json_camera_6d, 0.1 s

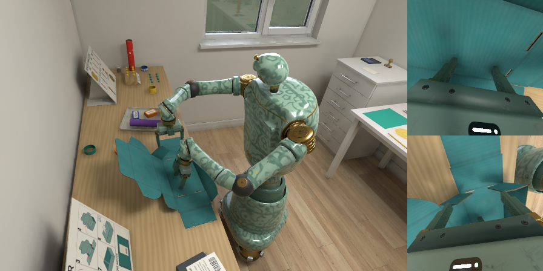R -170 33 1327, -1 77 64, 95 -20 26, 110. L -121 217 1254, -26 80 55, 33 60 -73, 79. Base. Camera 972, 6 -78 -62
{"right": {"position": [-0.170, 0.033, 1.327], "rotation": [-0.325, -0.608, 0.725, 0.946, -0.198, 0.258], "gripper": 0.110}, "left": {"position": [-0.121, 0.217, 1.254], "rotation": [0.909, 0.008, 0.418, 0.328, 0.604, -0.726], "gripper": 0.079}, "base": [0.000, 0.000, 0.000]}

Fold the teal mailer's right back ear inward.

{"right": {"position": [-0.173, 0.040, 1.330], "rotation": [-0.324, -0.606, 0.726, 0.946, -0.229, 0.231], "gripper": 0.110}, "left": {"position": [-0.121, 0.224, 1.259], "rotation": [0.911, 0.006, 0.412, 0.325, 0.605, -0.727], "gripper": 0.080}, "base": [0.000, 0.000, 0.000]}
